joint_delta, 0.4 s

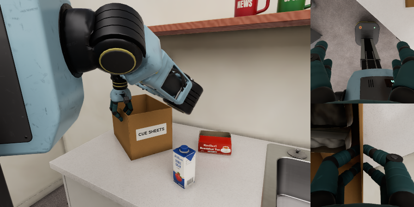R joints 44 39 -46 104 -127 97 115, 500 -180 168, 16 6 -98, -36 93 0, 0, tips 19 -6 130, 19 6 131, -19 6 131, -19 -6 131. L joints 131 37 -86 112 -48 102 -9, 319 91 483, 0 0 -100, 0 -100 0, 112, tips 19 66 131, 19 -66 131, -19 -66 131, -19 66 131. Torso joints 887. Camera -282 -272 454, 95 -7 -29, -8 -100 -4

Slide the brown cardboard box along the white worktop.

R492454466560470536589500t500520488i500469478m500469478r500531477 L500501500501500500500500
